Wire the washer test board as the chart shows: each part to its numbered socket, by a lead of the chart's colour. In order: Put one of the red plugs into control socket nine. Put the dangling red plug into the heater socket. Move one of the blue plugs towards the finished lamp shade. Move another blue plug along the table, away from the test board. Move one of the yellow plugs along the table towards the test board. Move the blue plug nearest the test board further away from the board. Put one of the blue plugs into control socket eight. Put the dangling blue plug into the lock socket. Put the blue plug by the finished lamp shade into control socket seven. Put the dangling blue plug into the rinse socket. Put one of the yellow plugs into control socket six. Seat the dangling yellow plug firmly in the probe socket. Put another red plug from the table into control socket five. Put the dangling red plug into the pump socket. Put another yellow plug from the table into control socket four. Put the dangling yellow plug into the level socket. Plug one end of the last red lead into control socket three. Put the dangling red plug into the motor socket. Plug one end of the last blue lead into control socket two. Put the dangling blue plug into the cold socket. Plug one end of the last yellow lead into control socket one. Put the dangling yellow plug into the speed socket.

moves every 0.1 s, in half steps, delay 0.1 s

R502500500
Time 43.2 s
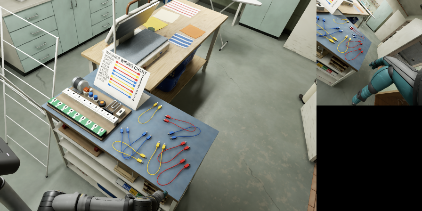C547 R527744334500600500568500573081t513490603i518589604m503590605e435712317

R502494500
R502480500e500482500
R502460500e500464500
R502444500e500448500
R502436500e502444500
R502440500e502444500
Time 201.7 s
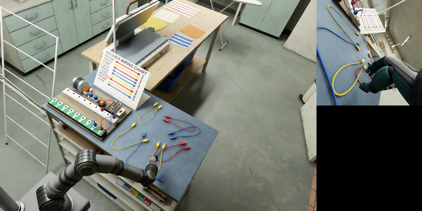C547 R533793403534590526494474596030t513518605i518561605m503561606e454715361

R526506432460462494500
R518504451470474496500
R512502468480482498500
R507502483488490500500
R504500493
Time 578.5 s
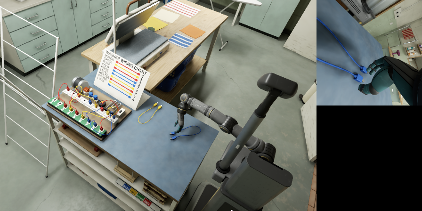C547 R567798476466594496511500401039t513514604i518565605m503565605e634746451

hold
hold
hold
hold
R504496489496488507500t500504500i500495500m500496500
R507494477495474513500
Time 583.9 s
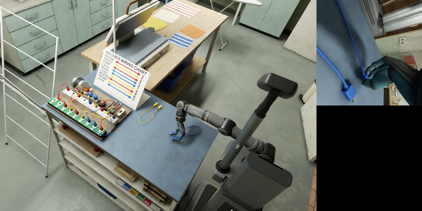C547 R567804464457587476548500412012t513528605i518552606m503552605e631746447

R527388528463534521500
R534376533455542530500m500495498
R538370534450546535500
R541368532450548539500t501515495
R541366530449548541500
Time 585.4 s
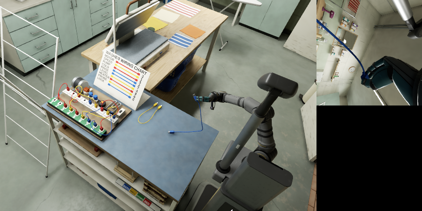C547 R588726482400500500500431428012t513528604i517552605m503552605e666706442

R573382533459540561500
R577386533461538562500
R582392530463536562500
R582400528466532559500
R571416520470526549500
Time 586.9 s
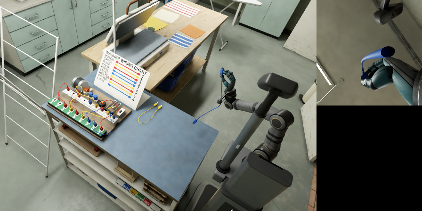C547 R614687494431449551533415459012t512527605i517552605m503552605e680698426

hold
hold
hold
hold
hold
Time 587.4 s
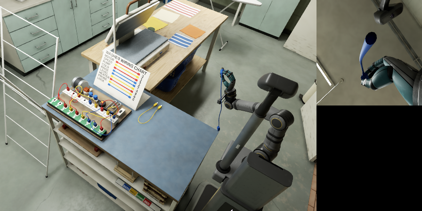C547 R614687494431449551533415459012t512527605i518552605m503552605e680698426

hold
hold
hold
hold
hold
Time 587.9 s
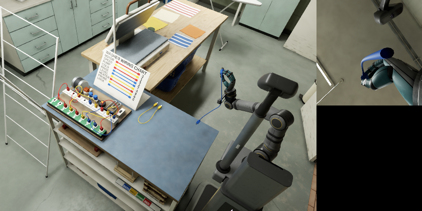C547 R614687494431449551533415459012t512527605i518552605m503552605e680698426

hold
hold
hold
hold
hold
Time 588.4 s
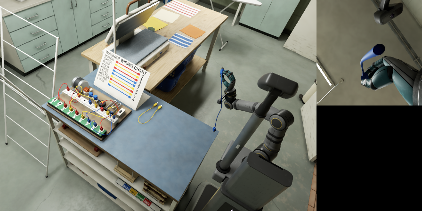C547 R614687494431449551533415459012t512527605i518552605m503552605e680698426

hold
hold
hold
hold
hold
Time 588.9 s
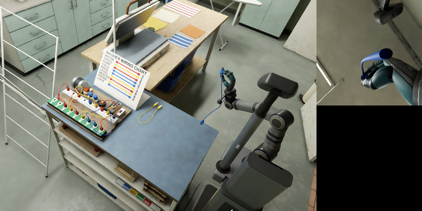C547 R614687494431449551533415459012t512527605i518552605m503552605e680698426

hold
Rt502514496
hold
hold
hold
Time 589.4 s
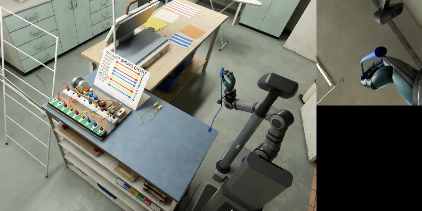C547 R614687494431449551533415459012t512527605i518552605m503552605e680698426

hold
hold
hold
hold
hold
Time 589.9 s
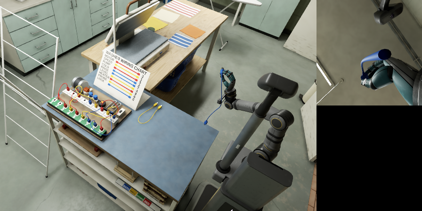C547 R614687494431449551533415459012t513527605i518552605m503552605e680698426

hold
hold
hold
hold
hold
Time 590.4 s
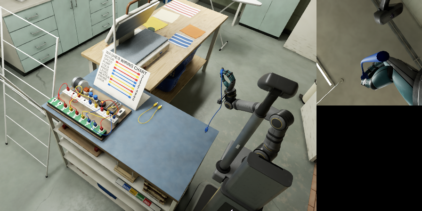C547 R614687494431449551533415459012t513527605i518552605m503552605e680698426

hold
hold
hold
hold
hold
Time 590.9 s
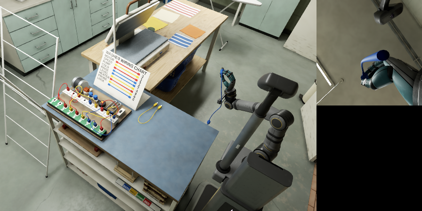C547 R614687494431449551533415459012t513527605i518552605m503552605e680698426

hold
hold
hold
hold
hold
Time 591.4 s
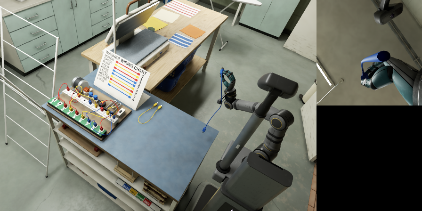C547 R614687494431449551533415459012t513527605i518552605m503552605e680698426

hold
hold
hold
hold
B497500500
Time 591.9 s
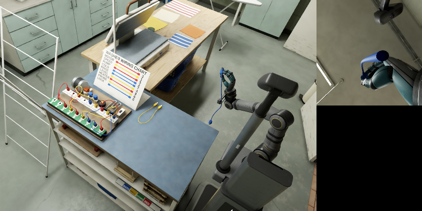C547 R614687494431449551533415459012t513527605i518552605m503552605e680698426

B492500500
B484500500
B477499500
B470499501
B463499501
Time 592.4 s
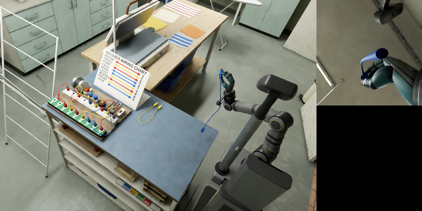C547 R611687490431449551533415459012t513527605i518552605m503552605e677698421

B456499501
B451499500
B446499501
B440499501
B435498501
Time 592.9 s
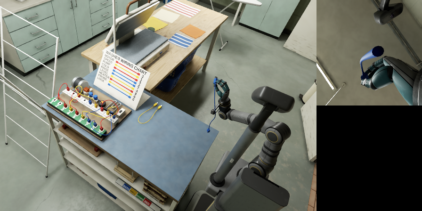C547 R600687470431449550533415459012t513527605i518552605m503552605e666698402

B431498501
B428498501
B426498501
B424498501
B422498502
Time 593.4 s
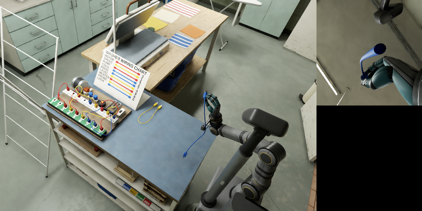C547 R581687440430449550533415459012t513527605i518552605m503552605e648698373

B421498502
B421498501
B422498501
B423498501
B425498501
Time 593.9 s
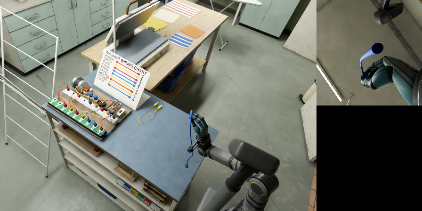C547 R560687405430449550533415459012t513527605i518552605m503552605e627698339

B428499501
B431499501
B435498501
B439498501
B444499501
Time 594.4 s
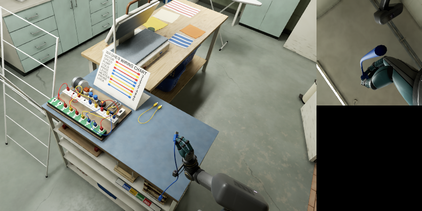C547 R541687374430449550533415459012t513527605i518552605m503552605e609698308

B449499501
R504500503 B456499501
B462499501
B469499501
B475499500
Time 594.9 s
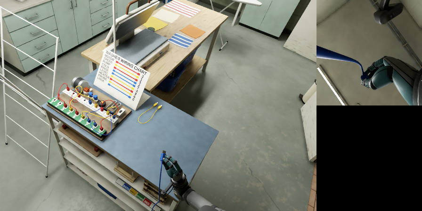C547 R529687353430449549533415459012t513527605i518552605m503552605e596698287

B482500500
B489500500
hold
B500503500
B500508500
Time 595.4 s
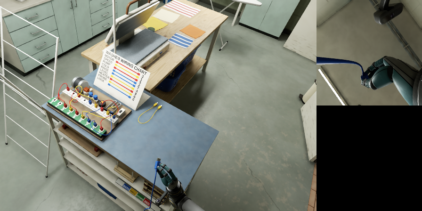C547 R525687346430449549533415459012t513527605i518552605m503552605e592698279

B499513500
B497517500
B497521500
B496526500
B496530500
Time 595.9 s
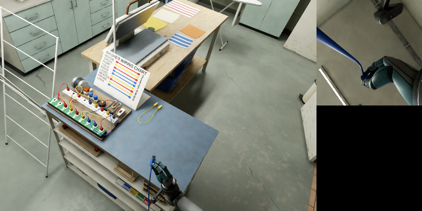C547 R519687348430449549533415459012t513527605i518552605m503552605e586698282

B495535500
B495539500
B494543500
B493547500
B492551500
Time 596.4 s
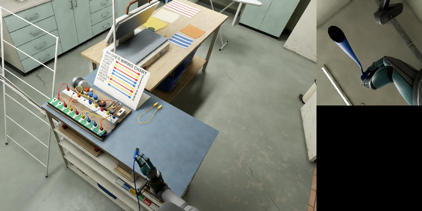C547 R502687356430449549533415459012t513527605i518552605m503552605e570698290

B492555500
B492558500
B491561500
B491564500
B490567500
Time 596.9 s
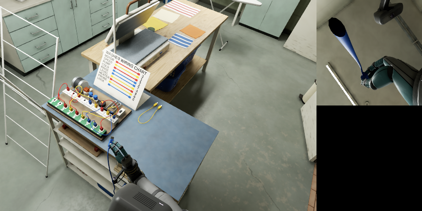C547 R476687367430449549533415459012t513527605i518552605m503552605e544698301

B490569500
B490572500
B490574500
B489576500
B489577501
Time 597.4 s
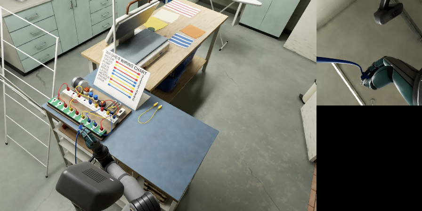C547 R444687381430449549533415459012t513527605i518552605m503552605e511698315

B489578501
B489579500
B488580500
B488581500
B488581500
